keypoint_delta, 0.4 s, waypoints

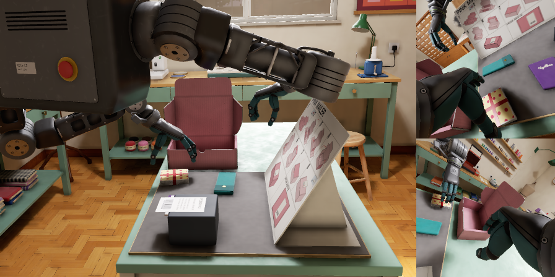R 166 368 1332, -15 98 10, -83 -18 53, 46, tips 15 17 125, 21 78 125, 4 77 125, -12 78 122. L -125 466 1235, 0 100 0, -99 -1 -14, 96, tips 15 17 120, 21 -110 122, 4 -111 123, -13 -111 119. Base. Camera 1362, -1 31 95, 100 3 0

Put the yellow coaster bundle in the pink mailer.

R500500500t500500500m500499499r500500500 L499555499500500503500500498t500500500i500500500m500500500r500499500 B500500500
